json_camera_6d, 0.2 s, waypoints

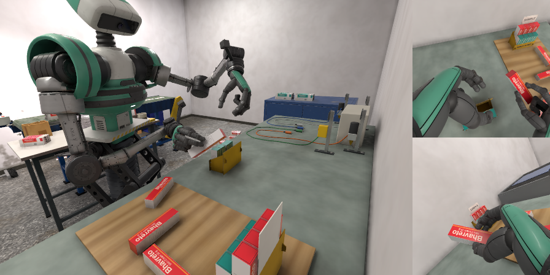R -9 11 622, 86 34 -38, -41 1 -91, 24, tips 14 28 124, 24 66 125, 6 68 124, -10 43 56, -22 42 51. L 78 -102 689, -50 87 4, -75 -45 48, 47, tips 15 -15 124, 24 -78 125, 6 -78 125, -10 -39 64, -21 -39 57. Base. Camera 376, -5 -94 -33
{"right": {"position": [-0.009, 0.011, 0.622], "rotation": [0.302, -0.942, -0.147, -0.408, 0.012, -0.913], "gripper": 0.024, "thumb": [0.014, 0.028, 0.124], "index": [0.024, 0.066, 0.125], "middle": [0.006, 0.068, 0.124], "ring": [-0.010, 0.043, 0.056], "little": [-0.022, 0.042, 0.051]}, "left": {"position": [0.078, -0.102, 0.689], "rotation": [-0.435, -0.209, -0.876, -0.750, -0.453, 0.481], "gripper": 0.047, "thumb": [0.015, -0.015, 0.124], "index": [0.024, -0.078, 0.125], "middle": [0.006, -0.078, 0.125], "ring": [-0.010, -0.039, 0.064], "little": [-0.021, -0.039, 0.057]}, "base": [0.000, 0.000, 0.000]}

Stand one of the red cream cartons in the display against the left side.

{"right": {"position": [-0.003, -0.021, 0.662], "rotation": [0.142, -0.988, 0.053, -0.411, -0.107, -0.905], "gripper": 0.009, "thumb": [0.015, 0.037, 0.122], "index": [0.024, 0.062, 0.124], "middle": [0.006, 0.063, 0.123], "ring": [-0.010, 0.043, 0.056], "little": [-0.022, 0.041, 0.051]}, "left": {"position": [0.077, -0.116, 0.673], "rotation": [-0.338, -0.293, -0.894, -0.690, -0.569, 0.448], "gripper": 0.047, "thumb": [0.015, -0.015, 0.124], "index": [0.024, -0.079, 0.125], "middle": [0.006, -0.078, 0.125], "ring": [-0.010, -0.040, 0.066], "little": [-0.021, -0.039, 0.058]}, "base": [0.000, 0.000, 0.000]}
